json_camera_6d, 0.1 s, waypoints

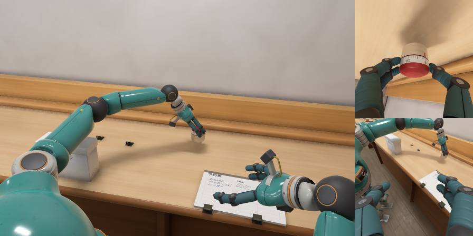R 142 155 649, -52 10 85, 78 -35 52, 99, tips 0 -60 145, 12 56 146, -12 56 146. L 90 55 1236, 52 66 54, -41 -36 84, 54, tips 0 38 145, 12 -33 146, -12 -34 146. Camera 671, 2 -90 -43
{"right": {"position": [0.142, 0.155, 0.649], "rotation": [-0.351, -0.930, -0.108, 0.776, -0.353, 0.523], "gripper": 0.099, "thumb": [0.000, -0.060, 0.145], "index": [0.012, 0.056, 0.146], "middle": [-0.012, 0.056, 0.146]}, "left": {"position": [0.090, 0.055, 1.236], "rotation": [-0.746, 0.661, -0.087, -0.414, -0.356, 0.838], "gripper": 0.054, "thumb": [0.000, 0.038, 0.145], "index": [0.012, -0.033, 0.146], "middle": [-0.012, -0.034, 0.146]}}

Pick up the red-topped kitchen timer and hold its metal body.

{"right": {"position": [0.149, 0.157, 0.681], "rotation": [-0.419, -0.861, -0.288, 0.750, -0.507, 0.424], "gripper": 0.090, "thumb": [0.000, -0.054, 0.145], "index": [0.012, 0.051, 0.146], "middle": [-0.012, 0.051, 0.146]}, "left": {"position": [0.093, 0.040, 1.185], "rotation": [-0.687, 0.687, -0.236, -0.472, -0.175, 0.864], "gripper": 0.039, "thumb": [0.000, 0.015, 0.139], "index": [0.012, -0.015, 0.142], "middle": [-0.012, -0.015, 0.142]}}
